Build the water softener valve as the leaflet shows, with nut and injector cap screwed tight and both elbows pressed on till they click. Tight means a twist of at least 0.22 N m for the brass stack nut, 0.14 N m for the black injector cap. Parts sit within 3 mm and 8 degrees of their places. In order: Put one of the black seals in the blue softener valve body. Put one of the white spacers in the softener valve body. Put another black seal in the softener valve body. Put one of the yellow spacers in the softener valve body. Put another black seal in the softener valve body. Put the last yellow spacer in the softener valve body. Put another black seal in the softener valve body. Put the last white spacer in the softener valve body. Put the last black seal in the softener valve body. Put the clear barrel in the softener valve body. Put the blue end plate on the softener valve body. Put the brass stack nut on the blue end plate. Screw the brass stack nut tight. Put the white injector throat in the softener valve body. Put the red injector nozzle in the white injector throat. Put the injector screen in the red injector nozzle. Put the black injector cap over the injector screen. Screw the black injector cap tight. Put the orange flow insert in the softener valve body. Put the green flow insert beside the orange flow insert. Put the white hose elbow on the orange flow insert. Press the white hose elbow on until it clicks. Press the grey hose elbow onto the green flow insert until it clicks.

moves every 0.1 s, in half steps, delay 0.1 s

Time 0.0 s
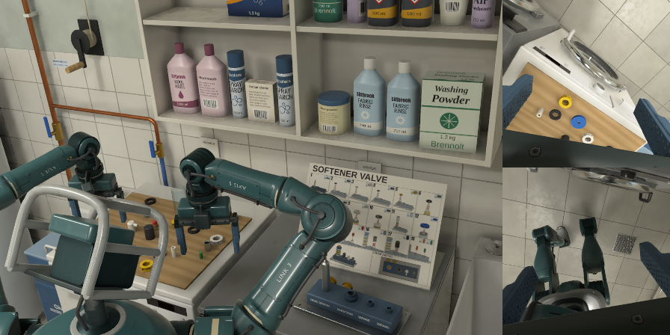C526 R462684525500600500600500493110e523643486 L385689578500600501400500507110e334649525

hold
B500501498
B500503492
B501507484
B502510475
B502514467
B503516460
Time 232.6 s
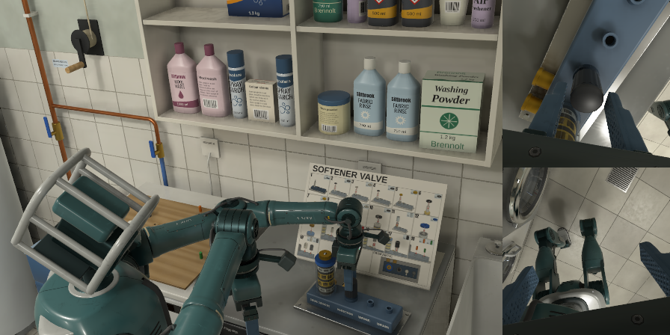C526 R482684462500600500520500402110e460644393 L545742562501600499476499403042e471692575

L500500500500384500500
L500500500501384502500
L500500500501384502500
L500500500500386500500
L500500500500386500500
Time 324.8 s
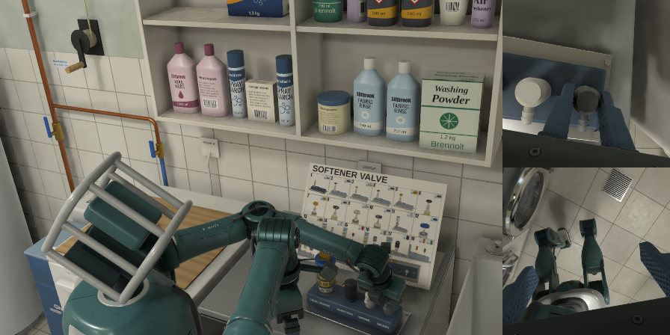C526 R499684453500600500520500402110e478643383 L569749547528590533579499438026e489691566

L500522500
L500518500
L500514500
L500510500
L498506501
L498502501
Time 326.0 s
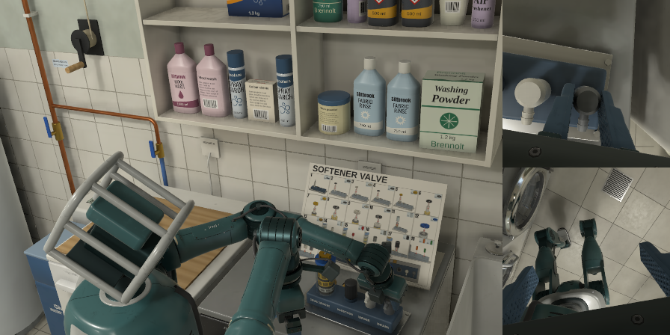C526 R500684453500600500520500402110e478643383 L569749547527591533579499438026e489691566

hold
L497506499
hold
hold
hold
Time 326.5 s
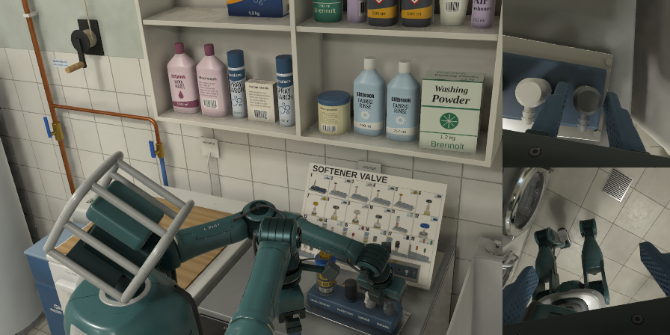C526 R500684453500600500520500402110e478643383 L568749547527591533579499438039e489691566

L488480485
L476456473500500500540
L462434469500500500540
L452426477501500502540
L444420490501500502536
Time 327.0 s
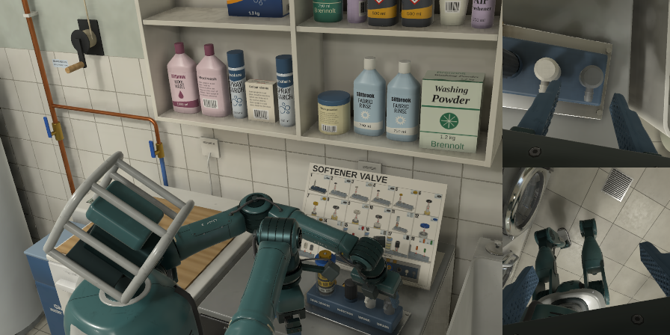C526 R500684453500600500520500402110e478643383 L563739542527591533579499438059e488686568

L437418501
L432416511
L431418514
L436422516
L441434514
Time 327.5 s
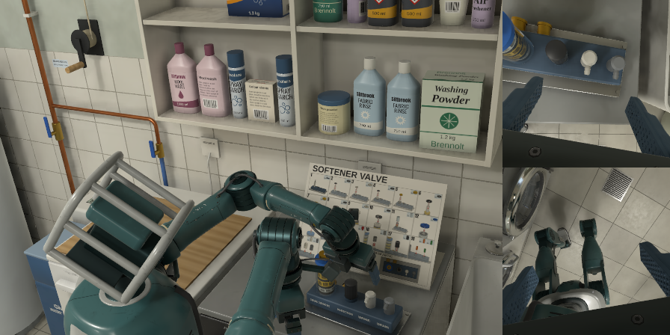C526 R500684453500600500520500402110e478643383 L546718543527591533578499438090e480675578

L450452513
L459466510
L477484506
L492494503
hold
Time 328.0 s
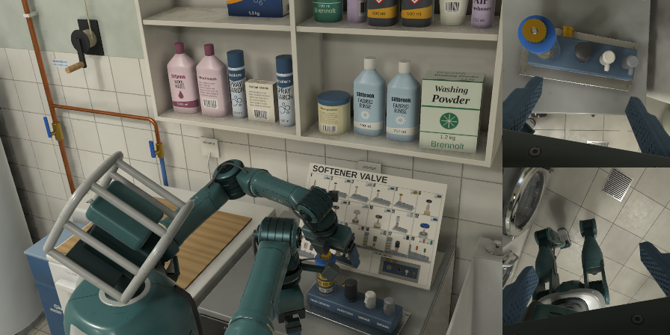C526 R500684453500600500520500402110e478643383 L536708545527591533578499438090e474670584

hold
hold
hold
hold
hold
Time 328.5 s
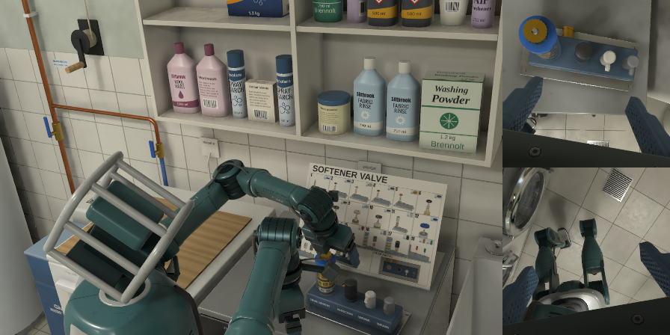C526 R500684453500600500520500402110e478643383 L536708545526591533578500438090e474670584

hold
hold
hold
hold
hold
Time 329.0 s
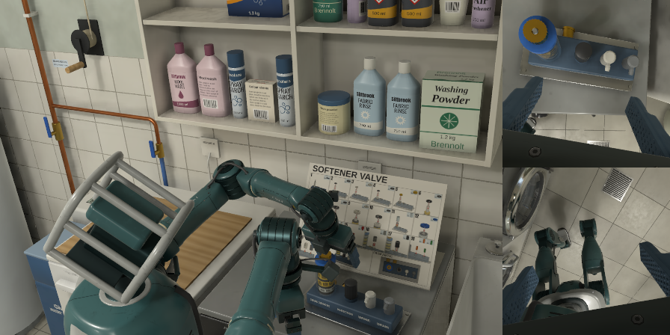C526 R500684453500600500520500402110e478643383 L536708545526591533579500438090e474670584

done
